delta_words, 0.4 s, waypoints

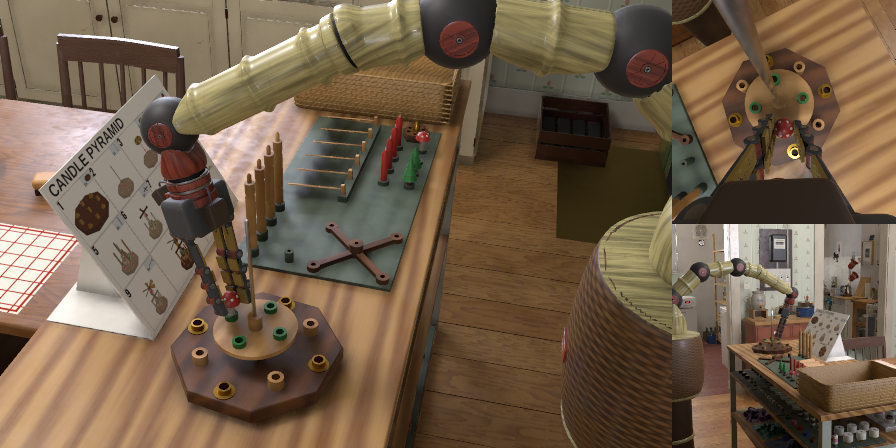R -150 796 952, 26 95 -18, -61 1 -79, 29. Base. Camera 907, 1 57 82, 100 -2 0

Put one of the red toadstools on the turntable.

R left 1 up 1 near 3 tipaway 0 open 14 B500500501
